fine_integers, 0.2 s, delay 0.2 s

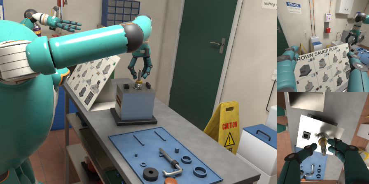R 513 16 215, 4 1 -100, 97 25 4, 27, tips 0 -23 145, 12 20 146, -12 21 146. L 302 429 350, 90 -39 -17, -40 -92 -1, 126, tips 0 75 145, 12 -74 147, -12 -74 147. Base. Camera 36 -1004 559, 40 85 -35, 92 -39 10
51308,1621,21466,19144,24600,557,2678,0,-2347,14483,1151,1957,14623,-1152,2124,14630,30187,42903,34999,21782,-4691,18359,12610,0,7512,14546,1151,-7409,14653,-1152,-7409,14653,0,0,0

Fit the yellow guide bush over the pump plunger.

51284,1583,22536,19145,24602,544,3006,0,-2387,14474,1152,2267,14620,-1152,2322,14620,30184,42884,34987,21788,-4696,18354,12610,0,7515,14544,1152,-7410,14652,-1152,-7410,14652,-17,-1,-2
